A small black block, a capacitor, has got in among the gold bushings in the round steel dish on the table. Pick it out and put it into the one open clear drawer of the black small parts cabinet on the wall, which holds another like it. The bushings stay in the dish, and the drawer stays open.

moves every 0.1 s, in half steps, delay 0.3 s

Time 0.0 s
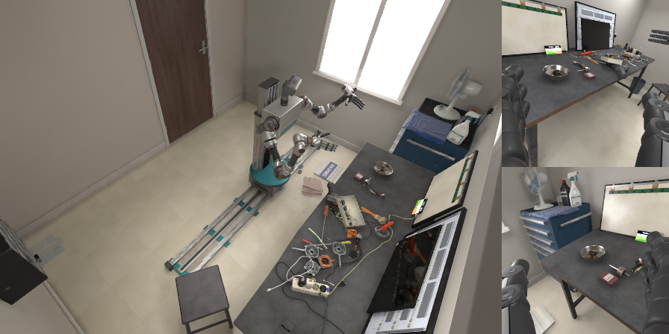C547 R645808608599507510510505401126t500425645i523574647m500574647r477574647e567885599 L726821745508507401401488491126t500576645i523426647m500426647r477426647e680889814

hold
Li500498499r500498499
Li500490495r500490495
Li500486493r500486493
Li500481489r500481489
Li500485491r500485491
Li500488492r500488492
Li500491493r500491493
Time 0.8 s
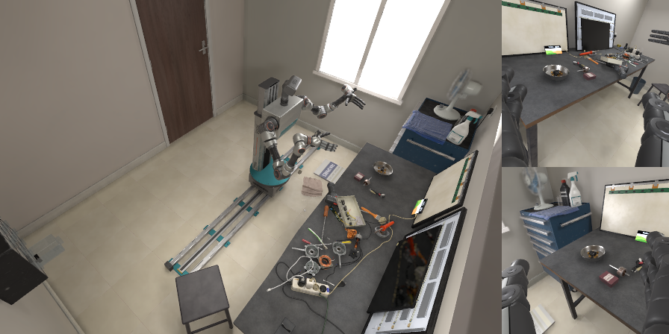C547 R645808608599507510510505401126t500425645i523574647m500574647r477574647e567885599 L726821745508507401401488491126t500576645i523415641m500426647r477415641e680889814

hold
hold
R500496500 L500496500
R500484500e500484500 L500484500e500484500
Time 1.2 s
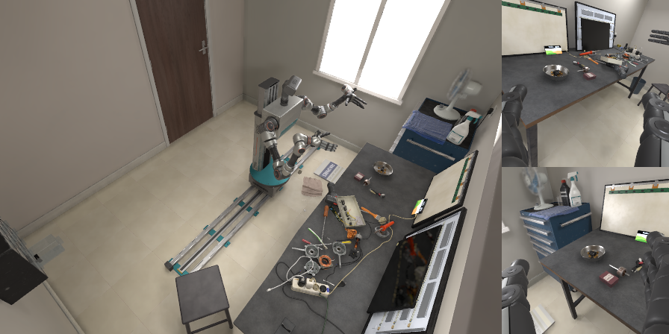C547 R645808608599507510510505401126t500425645i523574647m500574647r477574647e567885599 L726821745508507401401488491126t500576645i523400631m500426647r477400631e680889814

R500470500e499470502 L500470500e498468499
R500456500e500458500 L500458500e500458500
R500448500e503450495 L500448500e505452503
R500450500e503450495 L500448500e505452503
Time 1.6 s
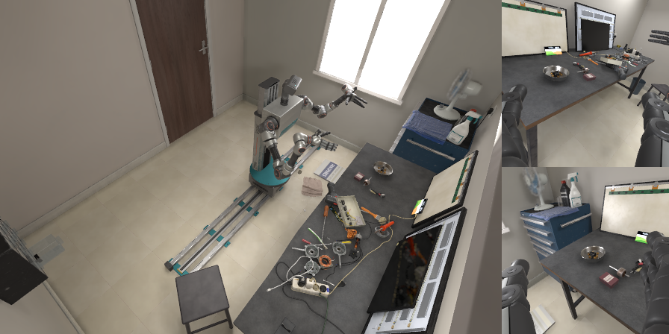C547 R645805608599507510510505401126t500425645i523574647m500574647r477574647e568883599 L726818745508507401401487491126t500576645i523398629m500426647r477398629e681887814

R500458500e501456498 L500458500e502458501
R500462500e500462500 L500462500e498462499
R500462500e499462502 L500462500e498462499
R500460500e499462502 L500462500e498460499
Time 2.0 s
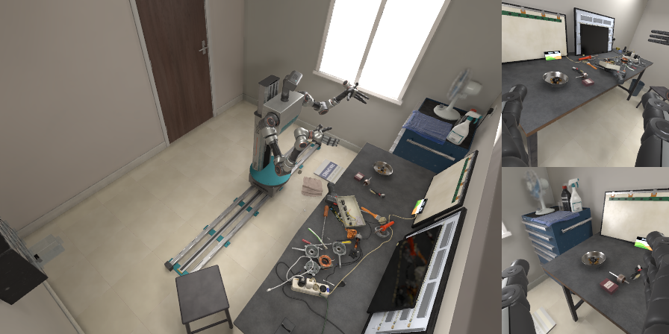C547 R645795608599507510510505401126t500425645i523574647m500574647r477574647e568873598 L726808745508507401401487491126t500576645i523398629m500426647r477398629e681877814

R499460502e499460502 L500460500e498460499
R500458500e500458500 L500458500e500458500
R500464500e499462502 L500464500e497462501
R500476500e494474506 L500476500e494472498
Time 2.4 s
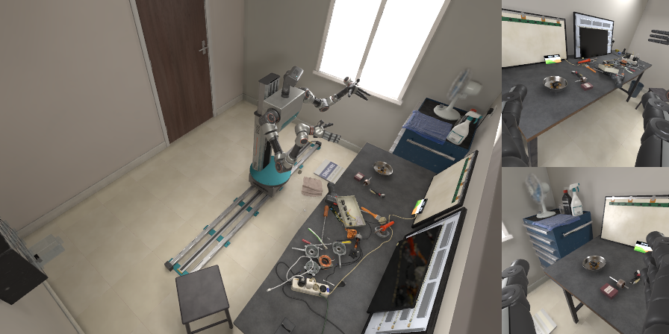C547 R645786608599507510510505401126t500425645i523574647m500574647r477574647e568864598 L726799745508507401401487491126t500576645i523398629m500426647r477398629e681868814

R500490500
hold
hold
hold
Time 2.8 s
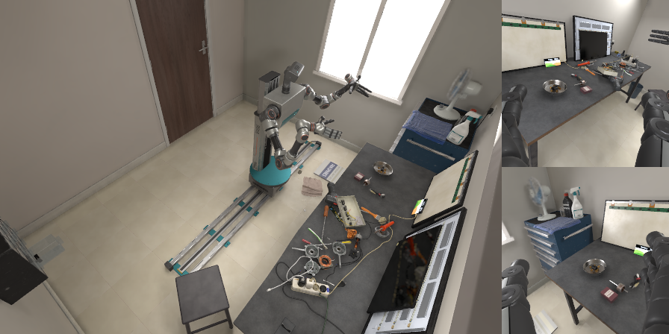C547 R645779608599507510510505401126t500425645i523574647m500574647r477574647e567856599 L726792745508507401401488491126t500576645i523398629m500426647r477398629e680860814

hold
B500500499
B500499492
B500497480
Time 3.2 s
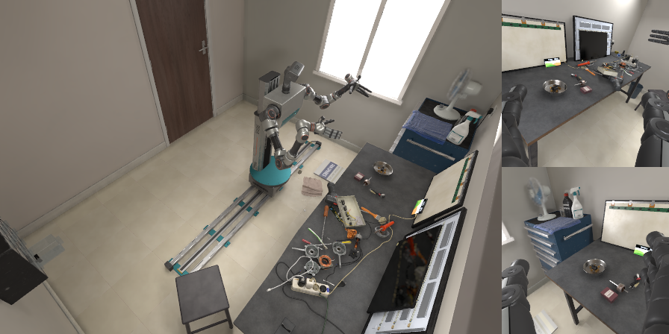C547 R645780608599507510510505401126t500425645i523574647m500574647r477574647e567856599 L726793745508507401401488491126t500576645i523398629m500426647r477398629e680860814

B500495467
B500494455
B500493445
B501492436
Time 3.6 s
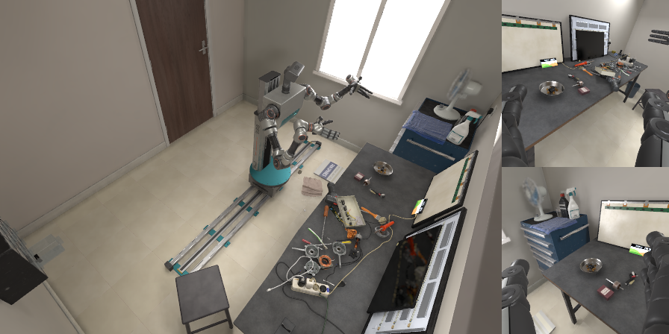C547 R640780605600507506506505400126t500425645i523574647m500574647r477574647e563856598 L726793738504507400401487495126t500576645i523398629m500426647r477398629e682860810

B502490430
B502490426
B502490425
B503490426
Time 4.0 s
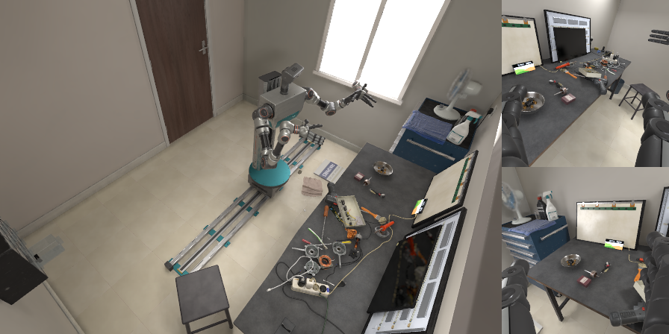C547 R614779590599507489488505401126t500425645i523574647m500574647r477574647e540856597 L722793707487507401402487512126t500576645i523398629m500426647r477398629e691860787

B504491430
B503492436
B503493444
B503495454
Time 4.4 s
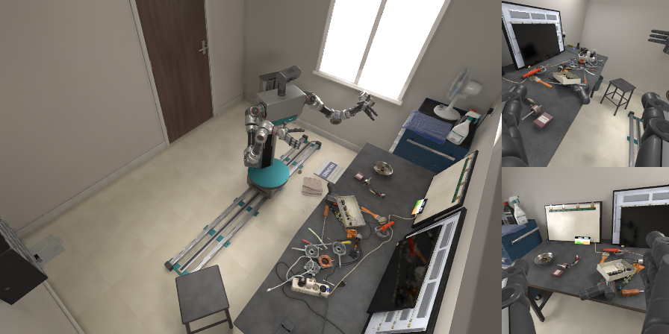C547 R578779578594507467466505406126t500425645i523574647m500574647r477574647e508856602 L710792667465507407407488534126t500576645i523398629m500426647r477398629e698860753

B502497466
B502498479
B501499491
hold
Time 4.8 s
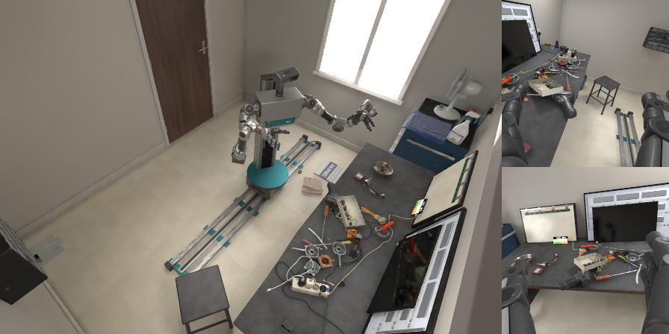C547 R552780574587507452452505413126t500425645i523574647m500574647r477574647e485856610 L696792641450507413413488549126t500576645i523398629m500426647r477398629e698860725

hold
hold
hold
hold
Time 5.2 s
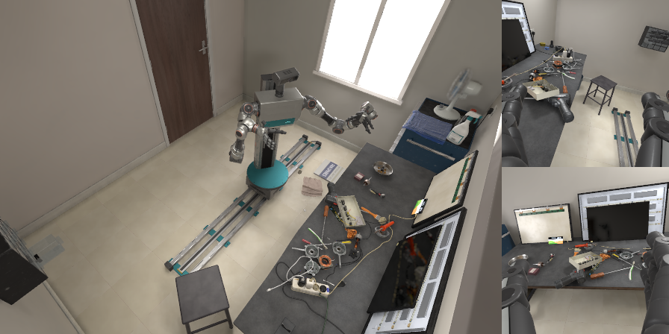C547 R548780573586507450449505414126t500425645i523574647m500574647r477574647e480856612 L694792637448507415415488551126t500576645i523398629m500426647r477398629e698860719

hold
hold
hold
L522518503504496498500t500495500m500506500
L546536504508492496500t500489500m500511500
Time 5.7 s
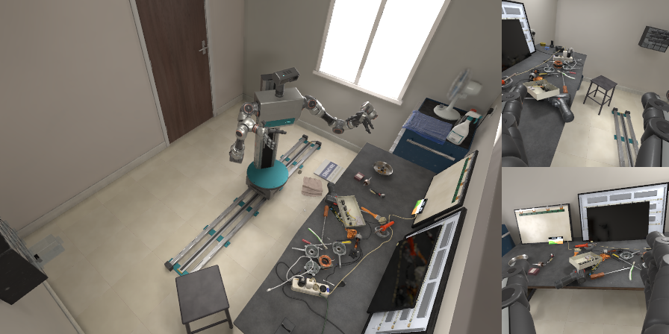C547 R548780573586507450449505414126t500425645i523574647m500574647r477574647e480856612 L694792637448507415415488551126t500576645i523398629m500426647r477398629e698860719

L565552507512488493500t500489500m500512500
L578562509515484491500t500490499m500511499
L584566507517484492500t500492500m500511500
L584566507517484492500t500493500m500511500
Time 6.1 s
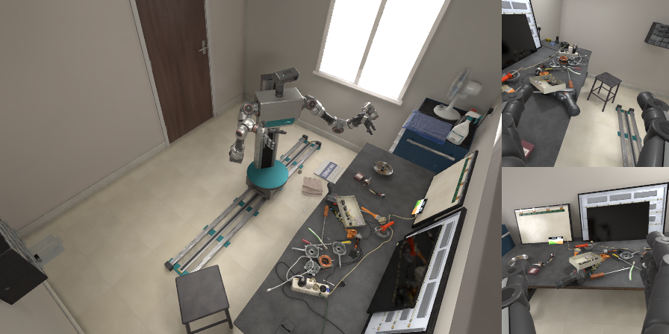C547 R548780573586507450449505414126t500425645i523574647m500574647r477574647e480856612 L700798637452511413413487547116t500568646i523398629m500435647r477398629e698861721

L584568507517484489500t500494500m500512500
L585568509517484489500t500494499m500511500
L585566509518482490500t500493499m500505500
L584566507517482492500t500492499m500504500
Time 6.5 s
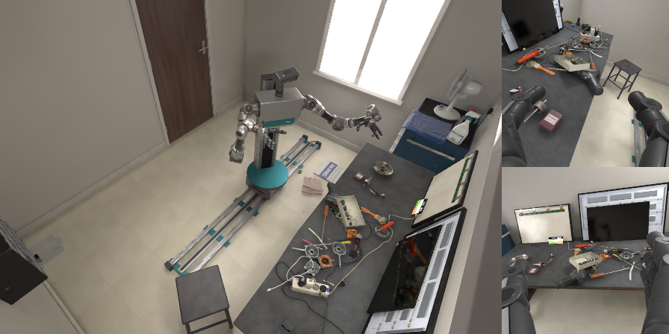C547 R548780573586507450449505414126t500425645i523574647m500574647r477574647e480856612 L719813639463524410407488535093t500559646i523398629m500448647r477398629e698860728

L582566506515482491500t500491500m500502500
L583568505517482489500t500500501m500505500e507488507
L585568506517484489500t500491500i500504503m500519497r500504503e509484504
L585566506517484489500t500498500i500499500m500499500r500499500e512480503
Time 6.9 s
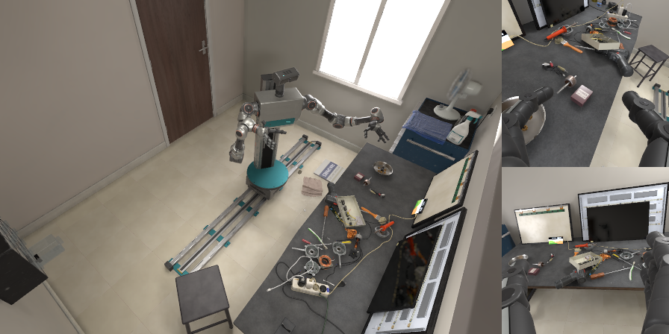C547 R548780574586507450449505414126t500425645i523574647m500574647r477574647e480856612 L738828641476537410403490522077t500551645i523398629m500456647r477398629e700857733

L584566507518482490500t500496499m500495500e512480501
L582564506517482492500t500498500m500491501
L570554506513484492500
L553542504510488492500
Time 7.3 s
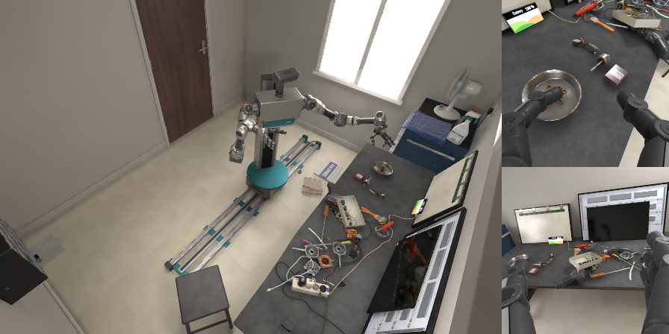C547 R548780573586507450449505414126t500425645i523574647m500574647r477574647e480856612 L756843643489549414401495510064t500546645i523399630m500464646r477399630e702853734

L529524500
L510508499
L501500498501498498500
L500498500
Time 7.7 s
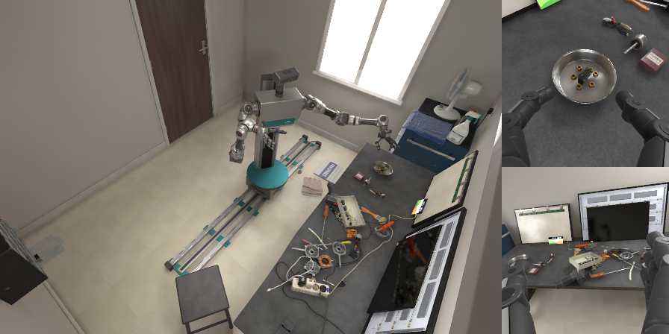C547 R548780573586507450449505414126t500425645i523574647m500574647r477574647e480856612 L770854644499557418400499501068t500544645i523398629m500458647r477398629e704849733

L499502497t500498500m500503500
L499520483502502501500t500492500m500508500
L499540466502504501500t500488500m500512500
L498552456503506499500t500488500m500512500
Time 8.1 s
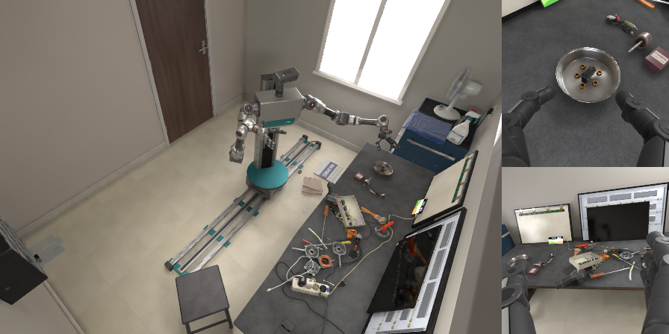C547 R548780573586507450449505414126t500425645i523574647m500574647r477574647e480856612 L771854644500557418400500500068t500544645i523398629m500458647r477398629e704849733

L499558451503508499500t500488500m500512500
L501554455503508499500t500488500m500510500
L499548461503508499500t500492498i500502502m500510497r500502502
L497538469503506499500t500498500i500499500m500502500r500499500
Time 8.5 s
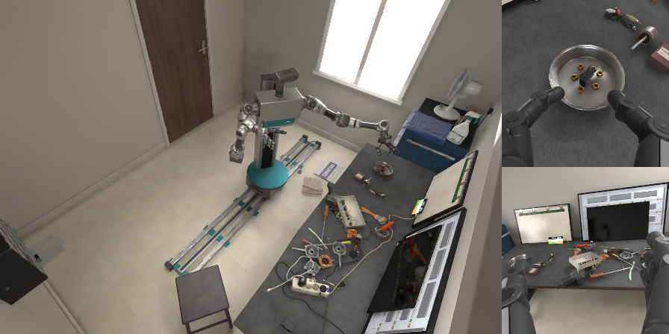C547 R548780573586507450449505414126t500425645i523574647m500574647r477574647e480856612 L770863637497559419400500504045t500533645i523398629m500470647r477398629e704850728

L498526477503504499500t500498500m500502500
L501514488t500489497i500503502m500515496r500503502
Lt500498500i500501500m500500501r500501500
Lt500494498i500499499m500507498r500499499
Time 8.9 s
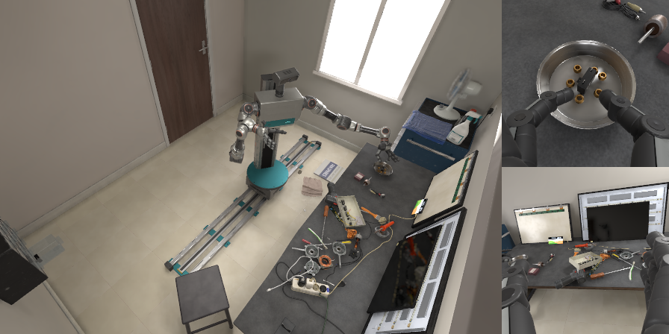C547 R548780573586507450449505414126t500425645i523574647m500574647r477574647e480856612 L770873628492560421400500509029t500525645i523397629m500479646r477397629e704849718

Lt500503501m500493502
L499500497t500504501m500493501
L498504484500502500500t500506502i500496496m500491502r500496496
L496510473t500504501m500495501
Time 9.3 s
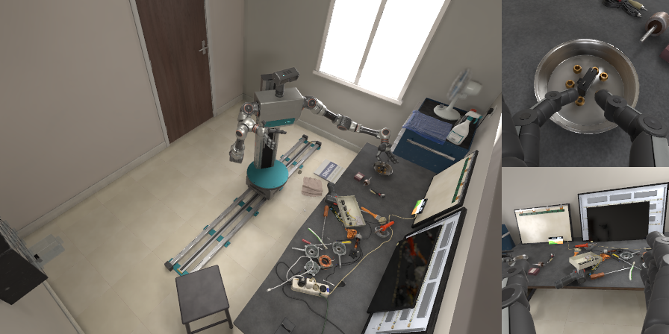C547 R548780574586507450449505414126t500425645i523574647m500574647r477574647e480856612 L770874628492561421400500510017t500519644i523402633m500485645r477402633e704849717

L497516469500502500500i500496496r500496496
L497520472498504499500i500496496r500496496
L498522482
L498522489500502500500
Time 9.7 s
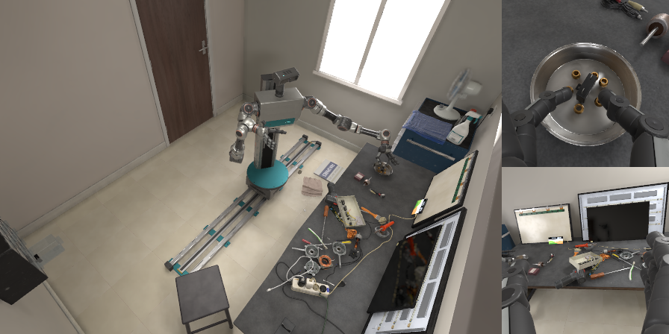C547 R548780573586507450449505414126t500425645i523574647m500574647r477574647e480856612 L770876624491561421401500511029t500524645i523401632m500477647r477401632e704848714

L499516494
L501510498
L500506500
hold
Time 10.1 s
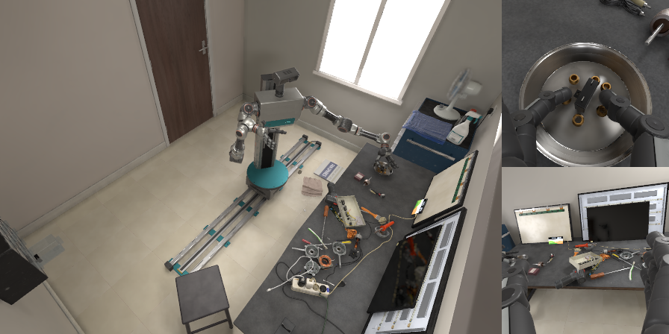C547 R548780573586507450449505414126t500425645i523574647m500574647r477574647e480856612 L769880620489560421401500513030t500525645i523401632m500477647r477401632e704848709

hold
Lt500497500i500496497m500503500r500496497
Lt500495500m500505500
Lt500495500m500505500
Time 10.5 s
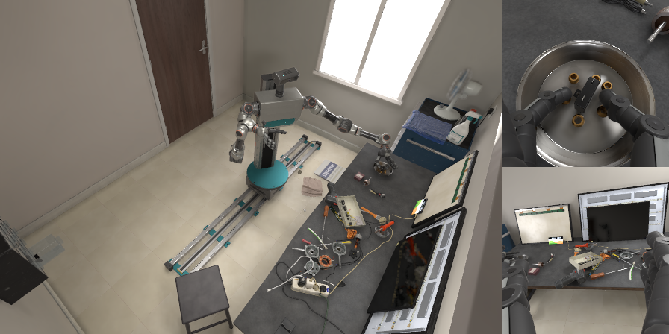C547 R548780573586507450449505414126t500425645i523574647m500574647r477574647e480856612 L769881620489560421401500513030t500525645i523401632m500477647r477401632e704848708

Lt500495500m500505500
Lt500495500m500505500
Lt500495500m500505500
Lt500495500m500505500
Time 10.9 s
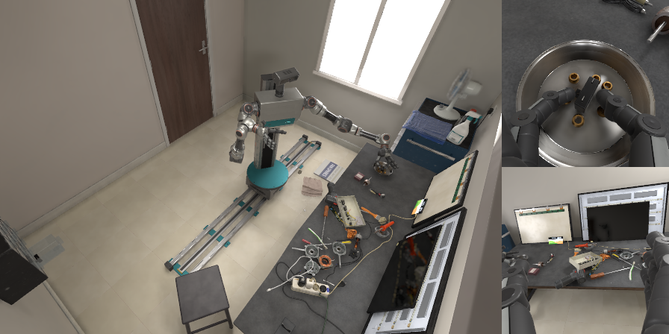C547 R548780573586507450449505414126t500425645i523574647m500574647r477574647e480856612 L769881620489560421401500513022t500521645i523398630m500481647r477398630e704848708

Lt500495500m500505500
Lt500497499i500501501m500505498r500501501
Lt500495497i500505504m500509496r500505504
Li500506505r500506505
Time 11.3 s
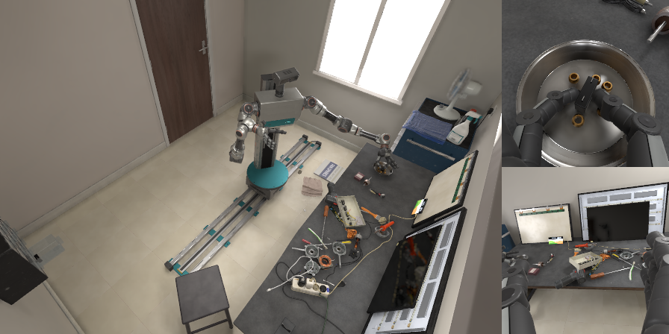C547 R548780573586507450449505414126t500425645i523574647m500574647r477574647e480856612 L769881620489560421401500513013t500516645i523397629m500486647r477397629e704848708

Lt500493497i500506505m500509497r500506505
Li500506505r500506505
Li500506505r500506505
Lt500493498i500506504r500506504
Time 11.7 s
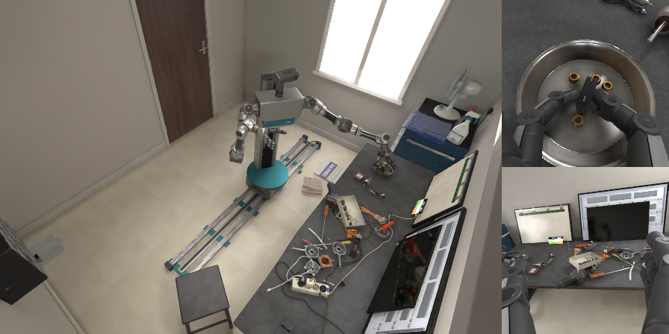C547 R548780573586507450449505414126t500425645i523574647m500574647r477574647e480856612 L769881620489560421401500513011t500516645i523402633m500487646r477402633e704848708

L500498500i500503502r500503502
L500486500
L499470502500498500500i500503502r500503502
L495448504500490500500e498512525
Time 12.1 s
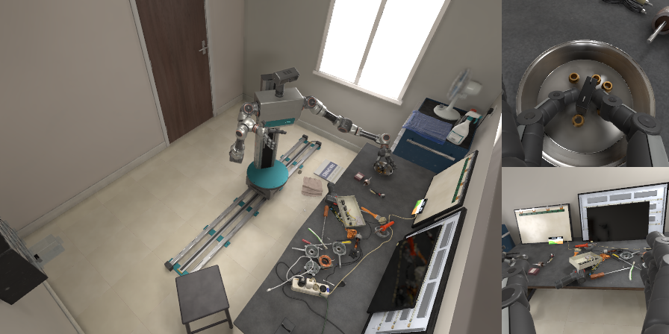C547 R548780573586507450449505414126t500425645i523574647m500574647r477574647e480856612 L769881620489560421401500513011t500516645i523409639m500487646r477409639e704848708

L491432506500482500500e495520540
L485424512500474500500e497520555
L481420514498468499500e499514564
L478424515498464499500e498508561
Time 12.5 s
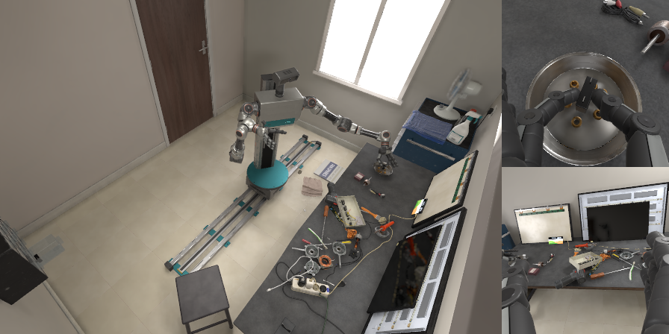C547 R548780573586507450449505414126t500425645i523574647m500574647r477574647e480856612 L769873620494560421400500508011t500515645i523412640m500487647r477412640e704849711

L477430513498462499500
L476430515497464501500
L475428520497464501500
L474428521497462501500e507482529
